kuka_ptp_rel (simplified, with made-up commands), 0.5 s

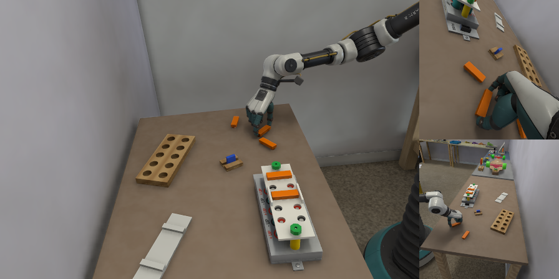R joints 13 47 75 64 -59 -31, 472 -521 23, 0 0 -100, 96 27 0, 42, tips 15 7 125, 15 84 125, 6 43 75, -10 40 66, -21 39 59. Torso joints 376. Base. Camera 1114 288 667, -39 -74 -55, -85 52 -10

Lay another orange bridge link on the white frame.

GRIP(25.1)
SET_thumb({thumb_x 1.2, thumb_y 17.6, thumb_z -1.1})
SET_index({index_x 1.8, index_y -16.3, index_z -1.8})
SET_middle({middle_x 0.0, middle_y 0.1, middle_z -4.4})
SET_ring({ring_x 0.1, ring_y -0.1, ring_z -4.1})
SET_little({little_x 1.5, little_y 1.2, little_z -4.0})
